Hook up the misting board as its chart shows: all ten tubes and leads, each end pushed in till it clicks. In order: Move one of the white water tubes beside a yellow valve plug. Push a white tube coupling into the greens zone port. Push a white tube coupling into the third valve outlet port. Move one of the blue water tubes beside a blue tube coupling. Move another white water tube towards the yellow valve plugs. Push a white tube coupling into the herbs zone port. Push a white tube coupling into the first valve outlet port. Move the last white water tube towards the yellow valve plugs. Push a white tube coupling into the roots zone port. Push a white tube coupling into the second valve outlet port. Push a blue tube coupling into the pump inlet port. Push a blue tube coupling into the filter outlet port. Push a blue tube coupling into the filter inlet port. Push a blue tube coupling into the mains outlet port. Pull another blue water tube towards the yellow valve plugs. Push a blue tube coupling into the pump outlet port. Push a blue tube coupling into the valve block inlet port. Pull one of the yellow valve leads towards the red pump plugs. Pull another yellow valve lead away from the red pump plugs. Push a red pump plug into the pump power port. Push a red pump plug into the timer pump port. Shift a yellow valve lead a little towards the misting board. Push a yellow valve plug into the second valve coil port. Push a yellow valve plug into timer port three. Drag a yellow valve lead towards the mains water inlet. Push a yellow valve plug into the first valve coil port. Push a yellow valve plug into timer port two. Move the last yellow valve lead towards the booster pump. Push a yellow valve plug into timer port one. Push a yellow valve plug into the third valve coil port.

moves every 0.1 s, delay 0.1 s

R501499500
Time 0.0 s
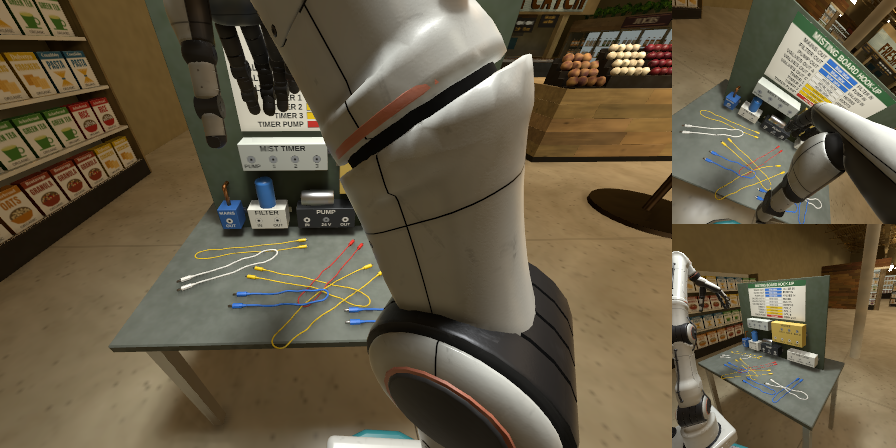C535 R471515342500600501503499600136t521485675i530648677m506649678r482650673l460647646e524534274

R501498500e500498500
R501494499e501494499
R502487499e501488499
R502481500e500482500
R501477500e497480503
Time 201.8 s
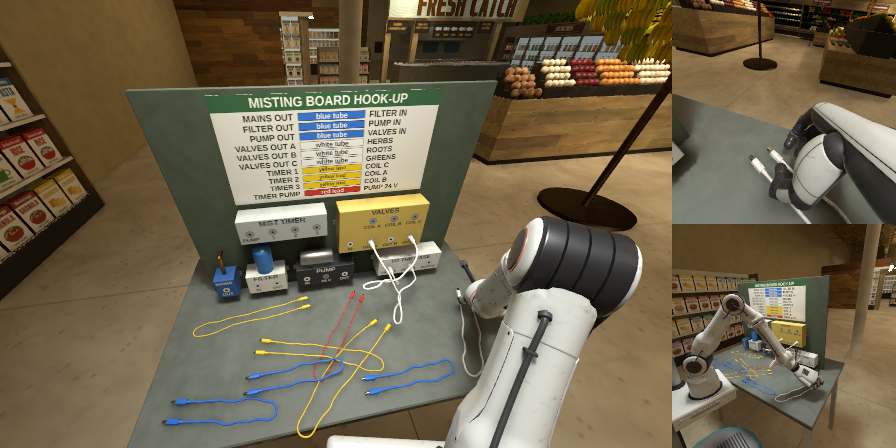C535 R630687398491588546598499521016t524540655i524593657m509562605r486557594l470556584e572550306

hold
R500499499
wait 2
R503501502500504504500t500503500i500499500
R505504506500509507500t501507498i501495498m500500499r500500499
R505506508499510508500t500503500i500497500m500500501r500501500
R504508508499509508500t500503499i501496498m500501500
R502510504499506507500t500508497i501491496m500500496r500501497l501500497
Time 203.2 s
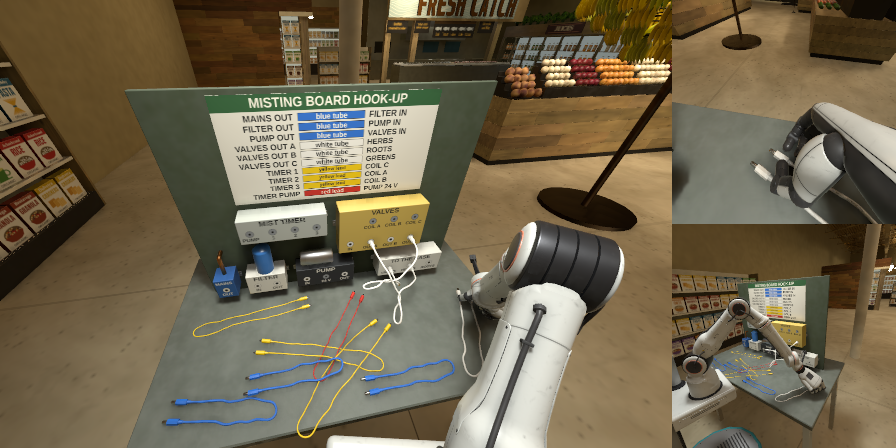C535 R632695402483587547598517505009t524545654i525588656m509562605r486557593l469556584e576556311

R505500497500504496500
R506501497500504493500
R504502498500504489500
R501502499500503487500
R499500500500501491500
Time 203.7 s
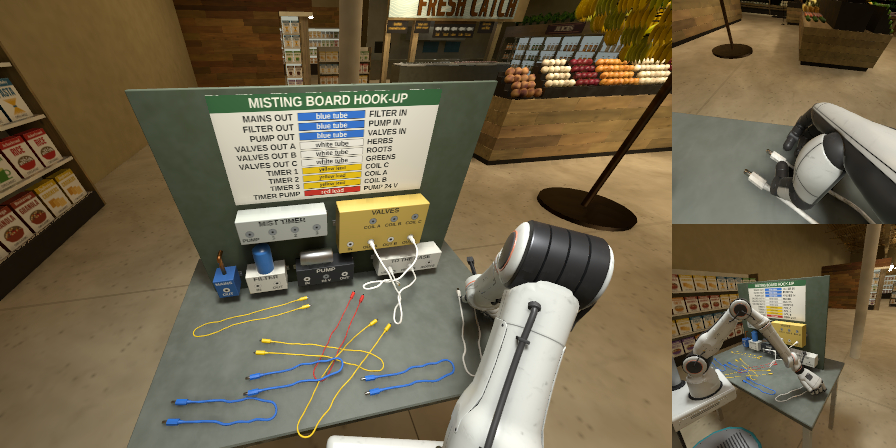C535 R636696401497588548600505498011t524544654i525589656m509562605r486557594l469556584e574557314

hold
hold
hold
Rt500506500i500497500
Rt500507500i500496500
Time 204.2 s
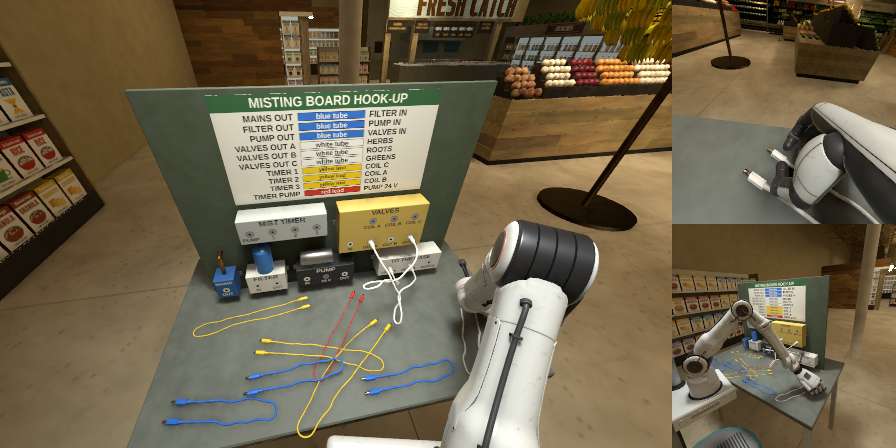C535 R636696401501588548600500497010t524544654i525589656m509562605r486557594l469556584e573558315

Ri500495500
Ri500495500
Rt500501500i500495500
Rt500497500i500499500
R499500499t501499499i501499499m500500499r500500499l501500499
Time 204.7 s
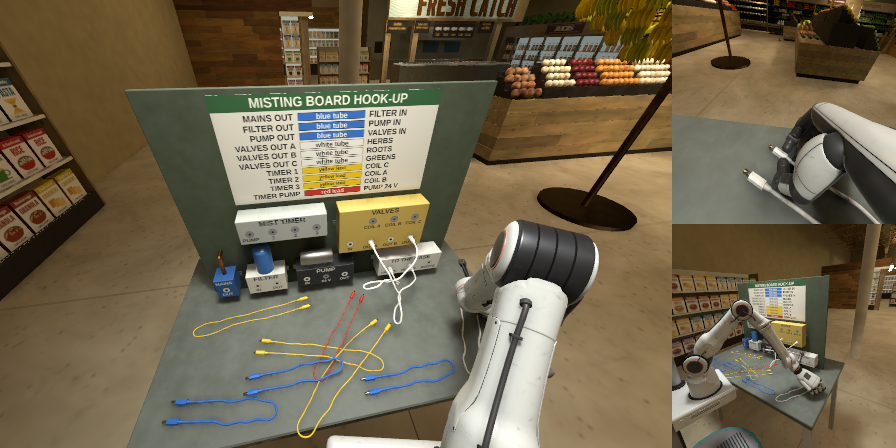C535 R636696401501588548600500497001t524550655i525583657m509562605r486557594l469556584e573558315

Rt501503498i501497498m500499495r500500496l501500496
R499501499t501505499i501495498
Rm500500495r500500496l501501496
R500501499m500500495r500500496l501501496
Rt500503499r500500496
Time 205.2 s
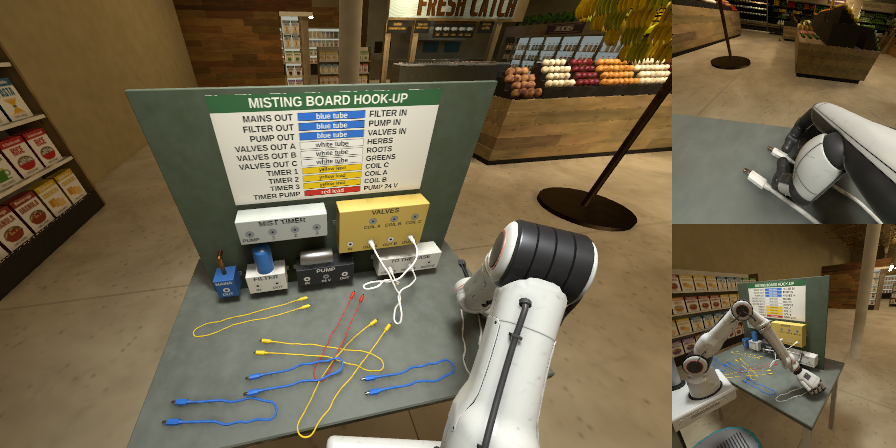C535 R636696401501588548600500497000t525551654i526582656m509562599r486557589l470556580e574558315

R500500499m500500496r499501496l500501497
Rm500500496r499501496l500501497
hold
Rm500501496r500501496l500501497
hold
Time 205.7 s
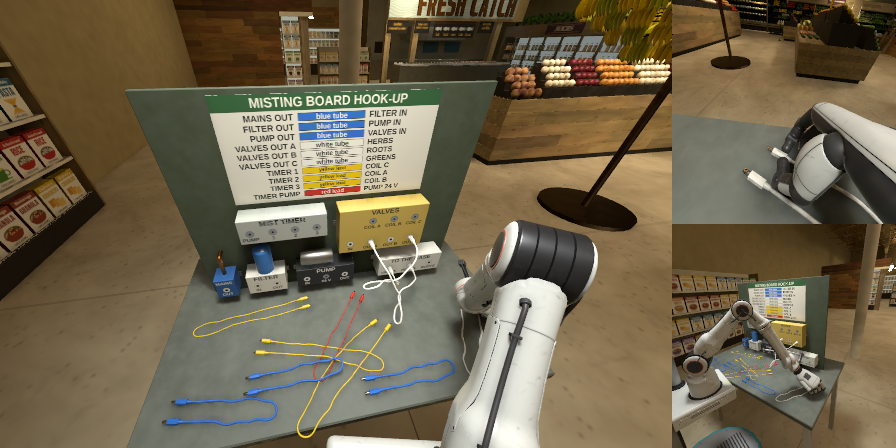C535 R636696401501588548600500497000t525551654i526582656m509562593r486558583l470558575e574558315

hold
R500498499t500505499i500495498m500501500r499502499
R500496499t501512495i502488494m500501502r499502501l501500502
R500492499t503520490i504481489m500500501l501500501
R499485500t503521489i504480488r500501500
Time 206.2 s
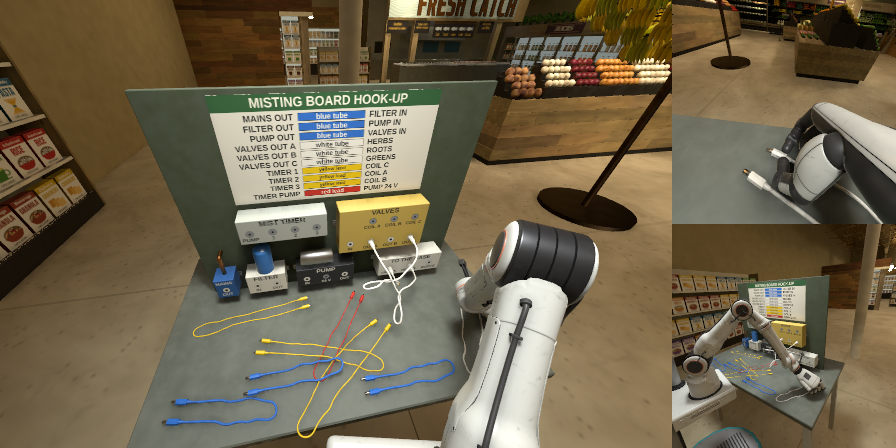C535 R636695401501588548600500497000t524552654i526581656m509563591r485560581l469559574e573557314

R494475499503498502500t503522489i504479488m500500498r500501498l500500499
R488468499506496505500m500501498
R483471500508495510500t503520490i503481489m500501498l500500499
R478478502507493514500t503522488i503479487
R475485503503492516500
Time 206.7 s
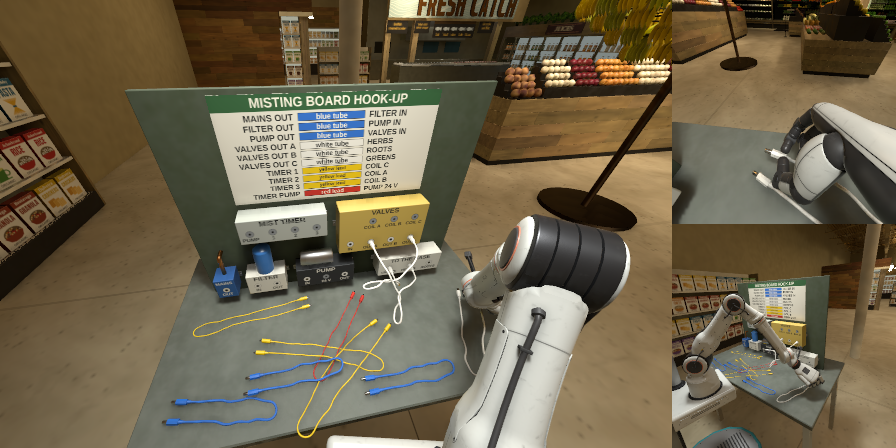C535 R630682402490583555599510503000t524552654i526580657m509564589r486561580l469559573e570548304

R474488505501491516500
R479491506500493512500
R487495504499496507500
R492497502498497504500
R494498501497498503500
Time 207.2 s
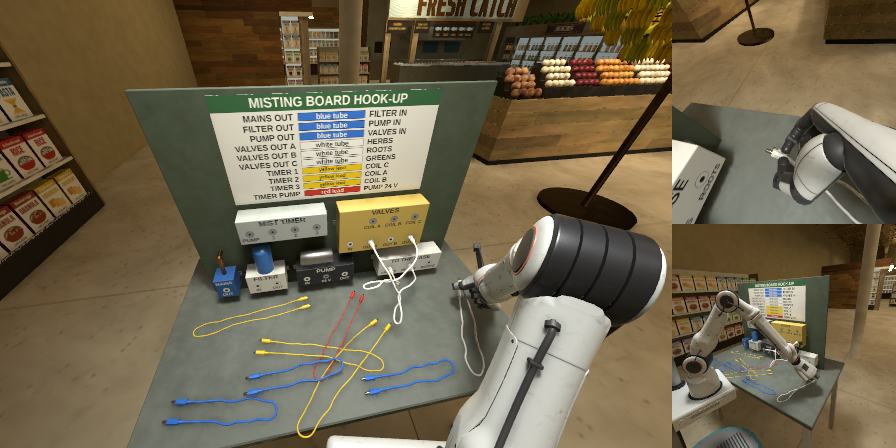C535 R618678404467578553594529515000t524552654i526580657m509564589r486561580l469559573e570546301

R494497502496499503500t504520489i504480488r500501499
R492497503497499503500t503516492i503484491m500501498r500501498l500501499
R492497503497498503500t502512494i502488493m500501497r500501497l500501498
R492498502498498503500t502511494i502489494m500500499r500501499
R490497504497497503500t503514493i503487493l501500500
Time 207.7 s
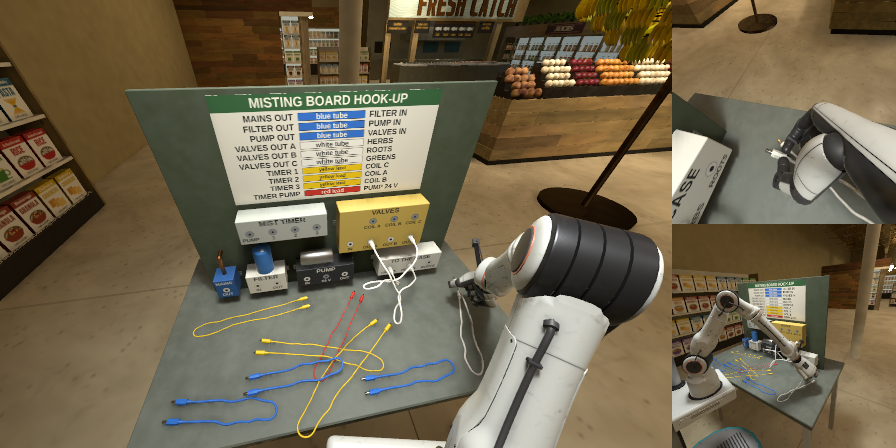C535 R614678405461579548592535516000t524552654i526580657m509565587r486562578l468560571e569546301

R483497510494495504500i503486492m500499502r499500501
R477497514490494504500t503516492i503484491
R476498517489495502500t503519490i503482489l501500501
R478497519489496499500t504521488i504480487
R483498520492496498500t504522488i504479487
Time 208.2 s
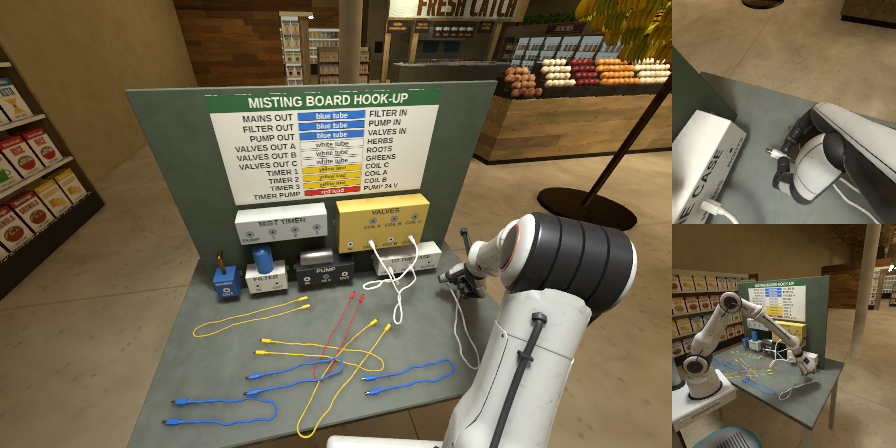C535 R603677411454583533589543517000t524552654i526580657m509564589r485562579l469560572e566549308

R489499518496497498500
R494499511
hold
R500499500t503520489i503481488
Rt503516492i502485491m500501499r500500499
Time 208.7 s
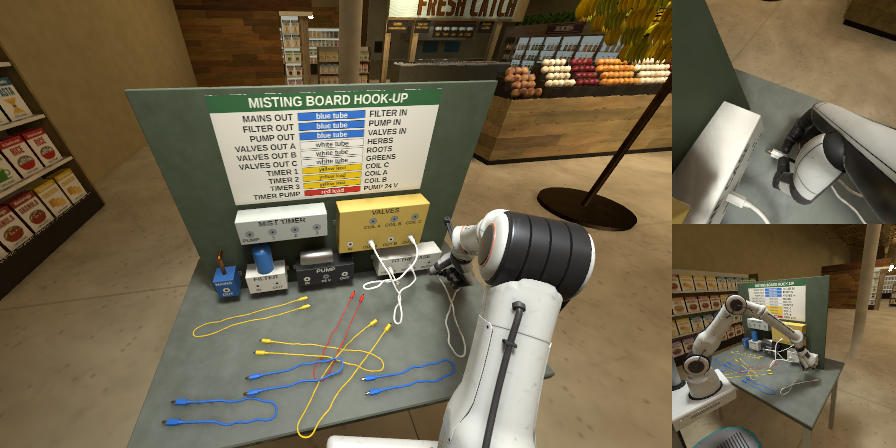C535 R599677417455585526589541517000t524552654i527580657m509564589r485562579l469560572e565551311

Rt503511494i501489494m500501498r500501498l500500499
Rt503509495i501490495m500500499r500500499
R499499501m500500501
R498498507501501500500r500500501l501500501
R497497511
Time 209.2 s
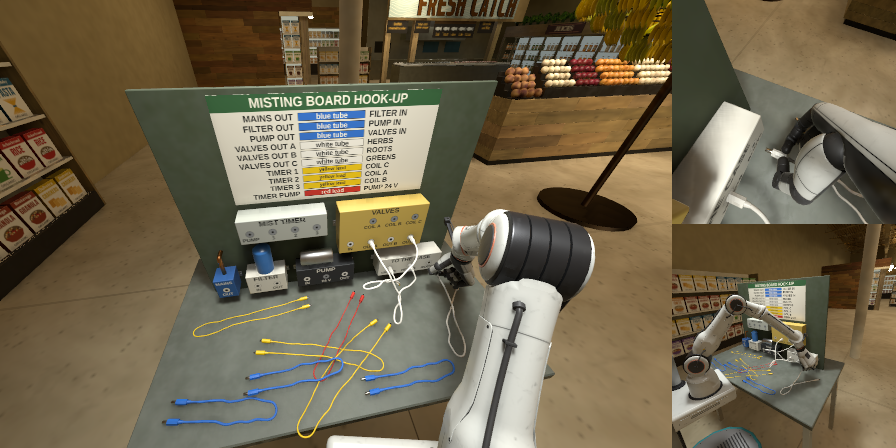C535 R599677418455585527589542517000t524552654i526580657m509565588r485562578l468560571e565552312

R497498511t502511495
R498498509i502490494m500499500
R498499506t502512494i502489494
R499499504
R499499503
